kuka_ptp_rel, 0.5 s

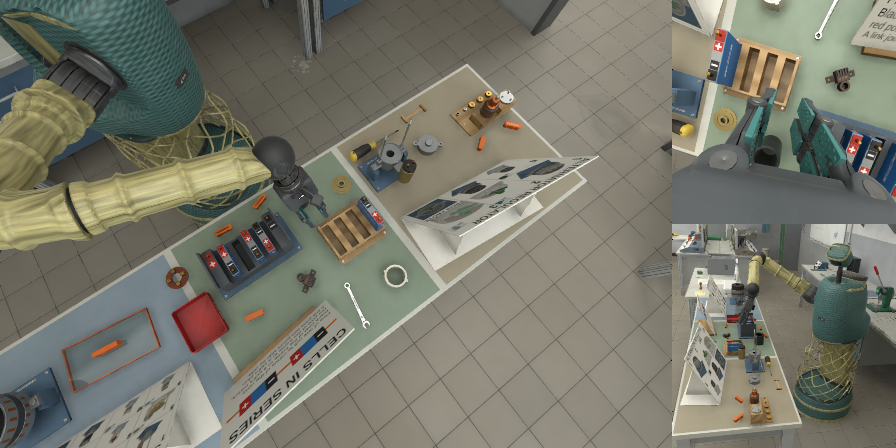R joints 135 47 46 111 98 64 89, 757 -260 175, 33 -4 -94, -52 -84 -14, 31. Torso joints 494. Base. Camera 911 -497 960, -11 28 -95, 93 38 1

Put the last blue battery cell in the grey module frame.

PTP_REL {A1 -6.06, A2 -14.41, A3 2.18, A4 -14.49, A5 4.01, A6 2.65, A7 -1.70}
